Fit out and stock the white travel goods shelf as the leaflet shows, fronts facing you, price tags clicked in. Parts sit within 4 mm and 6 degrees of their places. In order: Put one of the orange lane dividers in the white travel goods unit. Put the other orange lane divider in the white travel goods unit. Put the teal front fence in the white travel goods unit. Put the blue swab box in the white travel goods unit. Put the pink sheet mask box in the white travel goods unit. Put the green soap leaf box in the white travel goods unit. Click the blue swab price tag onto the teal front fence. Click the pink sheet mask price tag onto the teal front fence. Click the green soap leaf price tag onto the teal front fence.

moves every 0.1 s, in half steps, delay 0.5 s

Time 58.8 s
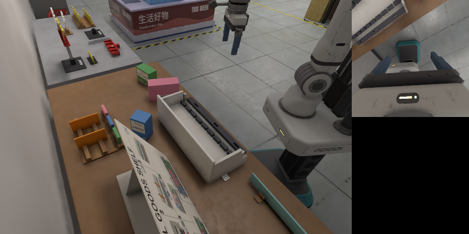C543 R555595449500600500491500600110e647522438

hold
B503500501
B512500504
B523500509
B533501515
B541501521
B547501524
B550501525
B549502526
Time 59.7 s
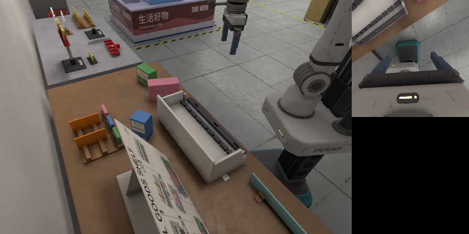C543 R553595448500600500491500600110e645522438

B545502526
B537502522
B527502515
B515503509
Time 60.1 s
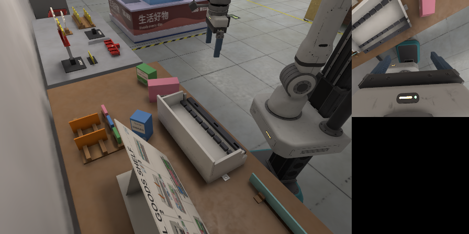C543 R535595442500600500487500599110e629522435

hold
hold
hold
hold
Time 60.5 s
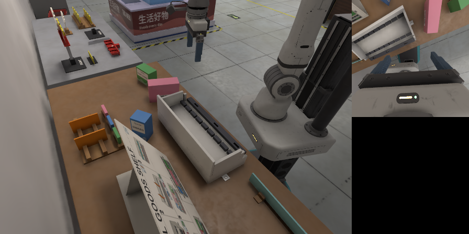C543 R517595434500600500482500598110e611522432

R476512488500498502495 B500500500
R453524474499496504487
R426540458499492504500
R412546453499492506491
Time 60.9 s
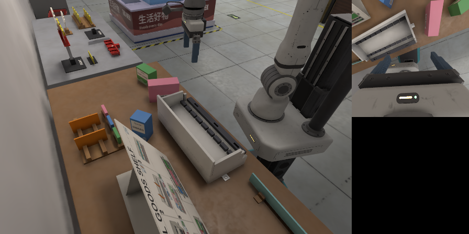C543 R516595433500600500481500598110e607522431

R406548450497490509500
R403550448497490509491
R403550448497490507500
R403550448497490507492
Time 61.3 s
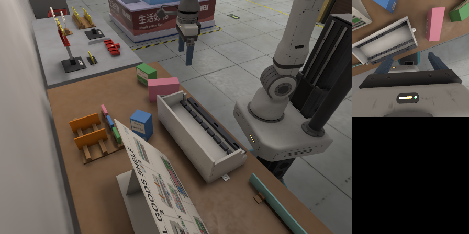C543 R509598429499600500479500598097e603522431

R403550448497490509500
R405548448497490509492
R405548448497492509500
R403550448495492509491
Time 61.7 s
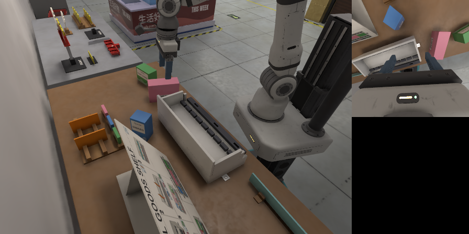C543 R490608419494600499472500596080e585525429

R403550448495490509500
R403548448497490509492
R403548448497490509500
R403548446497490507491
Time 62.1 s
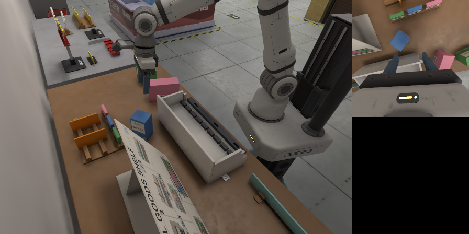C543 R471619409490599497466500594064e567531425

R403548446495490507500
R403550448495490509493
R410546451495492509500
R419542456497492507500
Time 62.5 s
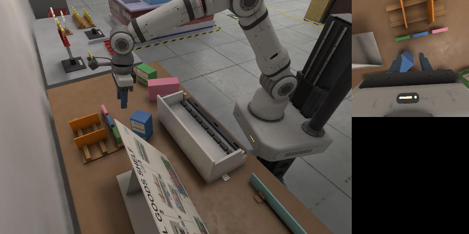C543 R451629398485599494460500592047e549542420

R442536470497494505500
R467530484
R487514494
R495504497500500502500
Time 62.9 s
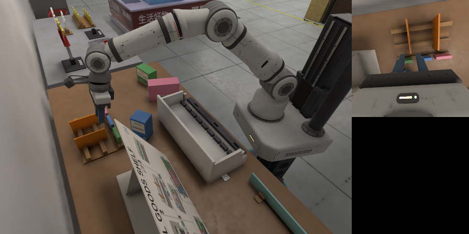C543 R431639388481598490454500589032e533559414

hold
hold
hold
hold
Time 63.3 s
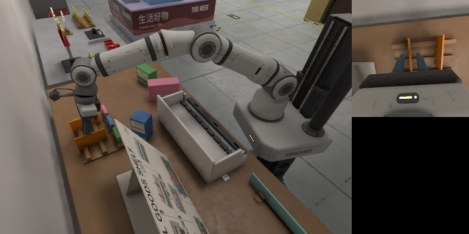C543 R421646382480597488451500587032e523574410

R502518502
R504538499
R502550500
R500548500
R502542502
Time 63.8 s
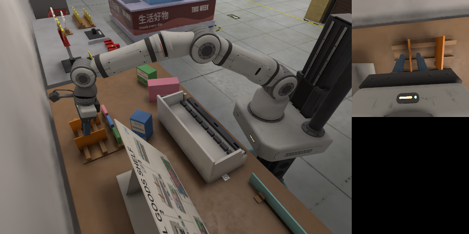C543 R421647382479597488451500587032e522575410

R500532500
R500516500
R500506500
hold
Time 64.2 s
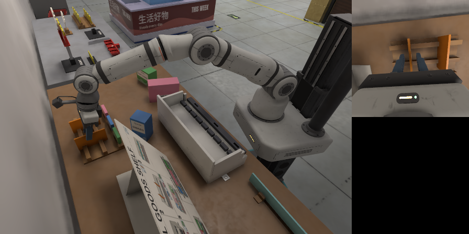C543 R421655382479597488451500587032e522577410

R502500500500500500468
hold
hold
hold
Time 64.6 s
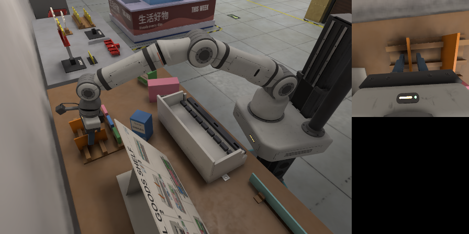C543 R421660382479597488451500587032e521578409

hold
hold
hold
hold
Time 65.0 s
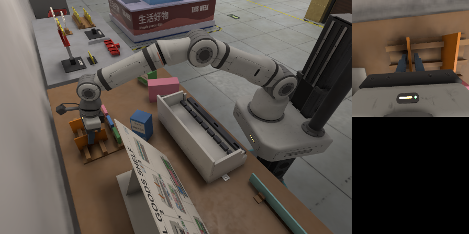C543 R421660382479597488451500587016e521578409

R500472500
R500444500
R502418500
R508412501
R522410498
